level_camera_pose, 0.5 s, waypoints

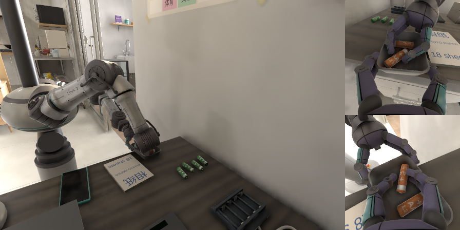R -97 360 579, -17 60 78, 97 -5 25, 17, tips 0 -15 96, 8 11 96, -8 16 97. L -114 363 588, 67 32 -67, -71 0 -71, 67, tips 0 39 97, 8 -40 97, -8 -37 97. Camera 381, 1 37 93, 100 -4 0
R476590395483560578597495525017t500500500i500500500m500500500 L471591397567532433429500429067t500500500i500500500m500500500

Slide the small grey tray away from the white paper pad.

R476588395483560578597495525020t500499500i500504500m500500499 L471591397567532433429500429052t500491501i500511501m500509501
